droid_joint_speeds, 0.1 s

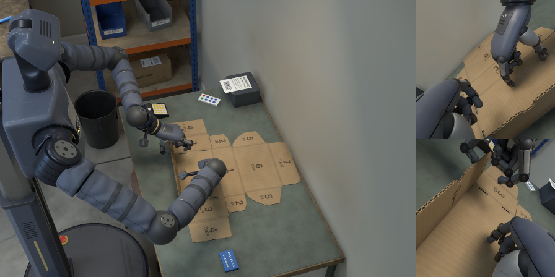R joints 55 34 -78 83 90 -51 -50, 509 -73 16, 2 0 -100, 6 100 0, 53, tips 12 0 124, 13 93 125, 6 44 73, -9 41 65, -21 40 59. L joints 50 34 -88 123 7 -82 81, 436 46 68, 14 -3 -99, -97 17 -14, 28, tips 16 -18 106, 16 -78 108, 6 -44 75, -10 -40 66, -21 -40 59. Torso joints 739. Base. Camera 221 -1229 1543, 17 66 -74, 97 -25 0

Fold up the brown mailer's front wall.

[0.00, 0.02, -0.01, 0.04, -0.02, 0.01, 0.03, 0.46, 0.000, 0.000, 0.000, 0.000, 0.000, 0.000, 0.000, 0.000, 0.000, 0.000, 0.000, 0.000, 0.000, 0.000, 0.000, 0.01, -0.03, 0.05, -0.30, 0.04, 0.26, -0.08, 0.72, 0.000, 0.000, 0.000, 0.000, 0.000, 0.000, 0.000, 0.000, 0.000, 0.000, 0.000, 0.000, 0.000, 0.000, 0.000, 0.000, 0.000, 0.000, 0.00]
